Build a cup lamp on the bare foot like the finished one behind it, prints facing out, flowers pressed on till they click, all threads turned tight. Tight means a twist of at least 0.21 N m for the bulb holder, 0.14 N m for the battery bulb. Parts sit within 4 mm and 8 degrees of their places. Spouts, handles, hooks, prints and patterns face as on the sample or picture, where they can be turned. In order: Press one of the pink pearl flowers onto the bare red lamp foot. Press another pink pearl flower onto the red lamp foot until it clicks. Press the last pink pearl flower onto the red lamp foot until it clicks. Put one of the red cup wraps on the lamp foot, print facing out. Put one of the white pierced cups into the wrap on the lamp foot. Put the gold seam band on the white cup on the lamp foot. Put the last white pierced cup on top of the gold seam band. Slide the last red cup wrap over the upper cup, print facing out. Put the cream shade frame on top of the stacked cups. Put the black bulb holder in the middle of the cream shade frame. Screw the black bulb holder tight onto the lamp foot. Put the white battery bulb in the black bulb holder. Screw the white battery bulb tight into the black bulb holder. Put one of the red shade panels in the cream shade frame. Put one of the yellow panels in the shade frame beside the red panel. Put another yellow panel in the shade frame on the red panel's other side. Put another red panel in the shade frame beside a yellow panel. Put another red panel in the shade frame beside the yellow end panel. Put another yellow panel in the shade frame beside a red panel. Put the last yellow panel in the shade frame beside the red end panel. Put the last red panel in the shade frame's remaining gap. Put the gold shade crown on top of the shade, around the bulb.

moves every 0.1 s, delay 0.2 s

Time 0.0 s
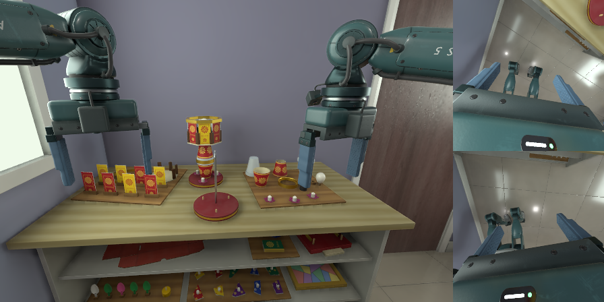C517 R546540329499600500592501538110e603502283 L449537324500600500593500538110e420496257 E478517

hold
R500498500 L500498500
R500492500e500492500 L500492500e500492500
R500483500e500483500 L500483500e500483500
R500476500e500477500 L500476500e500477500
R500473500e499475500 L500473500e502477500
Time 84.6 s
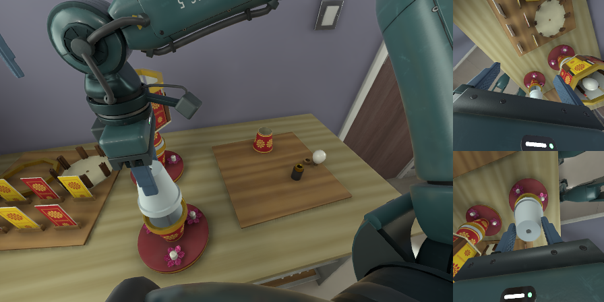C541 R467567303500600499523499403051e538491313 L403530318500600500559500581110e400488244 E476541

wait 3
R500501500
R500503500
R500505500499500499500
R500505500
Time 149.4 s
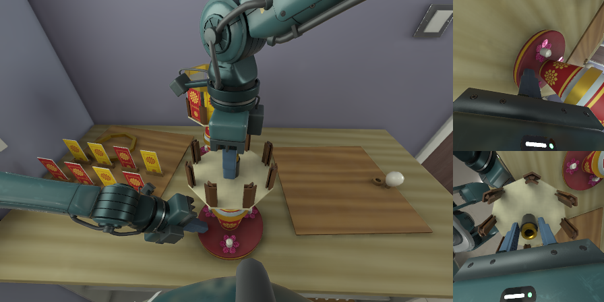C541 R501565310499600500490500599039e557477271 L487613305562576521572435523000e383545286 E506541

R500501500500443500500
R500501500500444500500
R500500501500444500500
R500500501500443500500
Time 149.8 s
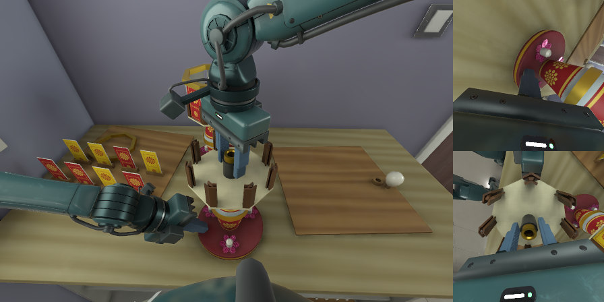C541 R501565310499600499427500568039e564483278 L487613305562576521572435523000e383545286 E506541

R500501500500443500500
R500501500500443500500
R500500500500443500500e508516512
R500500501500443500500
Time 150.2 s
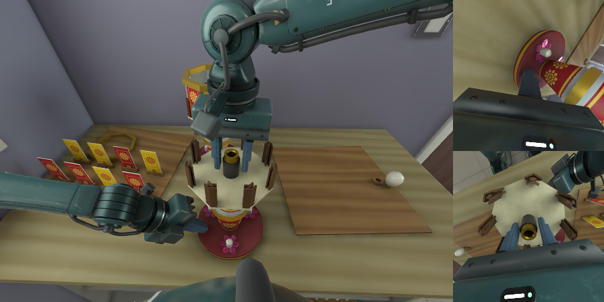C541 R501565310499600499400499492039e570491285 L487613305562576521572435523000e383545286 E506541

R500500500500443500500
R500501500499442500500
R500501500500443500500e504516509
R500501501500443500500
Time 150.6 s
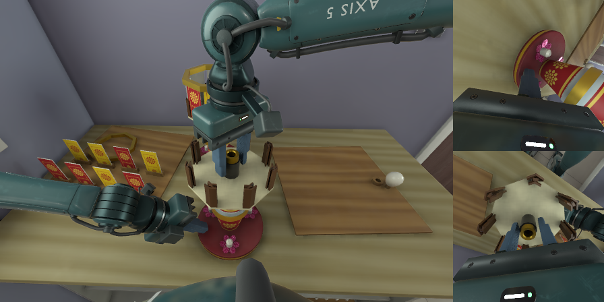C541 R501565310500600499446499416039e573498290 L487613305562576521572435523000e383545286 E506541

R500500500500443500500
R500500501500442500500
R500500500500444500500e502513506
R500501500500443499500
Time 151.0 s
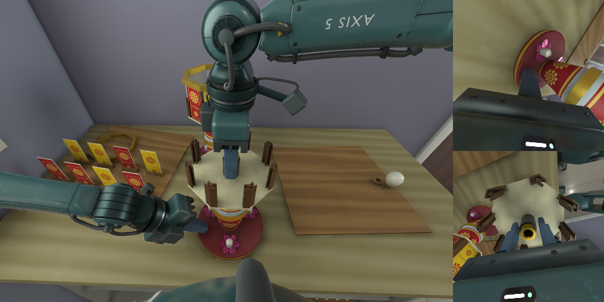C541 R501565310500600499525500403039e575505293 L487613305562576521572435523000e383545286 E506541

R500501500500443500500
R500500501499443500500
R501500501500443500500e501512505
R500500501500442500500
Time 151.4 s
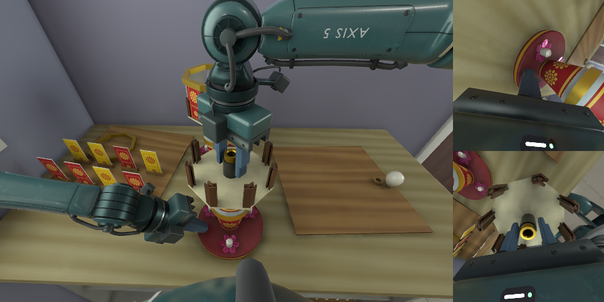C541 R501565310500600499582500443039e575511296 L487613305562576521572435523000e383545286 E506541

R500501500500443500500
R500501500500443500500
R500500500500455500487
R500500500500476499500
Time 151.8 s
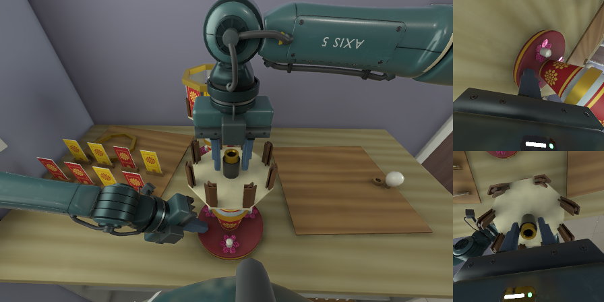C541 R501565310499600500598501522039e576516298 L487613305562576521572435523000e383545286 E506541

R500500501
hold
hold
R500501501500501500491
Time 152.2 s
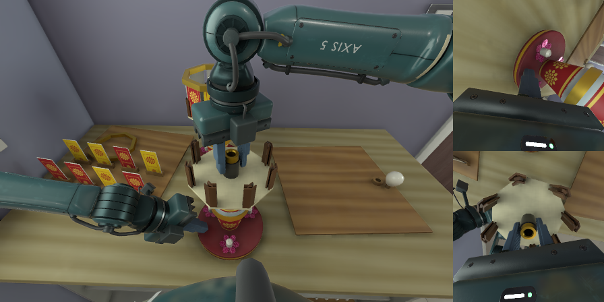C541 R502565310499600500591501542031e576518298 L487613305562576521572435523000e383545286 E506541

R500501501500512500500e500494498
R500501501500534500500
R500501500500550500500
R500501501500555500500
R500501501500556500500e499486495
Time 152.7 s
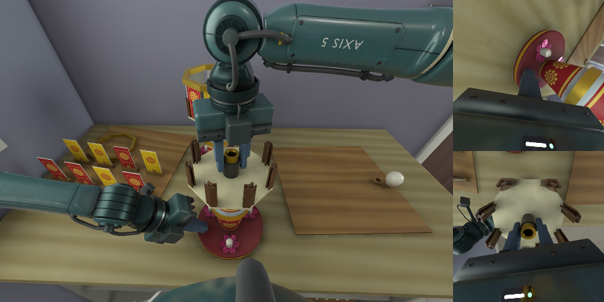C541 R502565310500600500600500502031e576515297 L487613305562576521572435523000e383545286 E506541

R500501501500555500500
R500501501500557500500
R501501500500556500500
R501501500500557500500e498485493
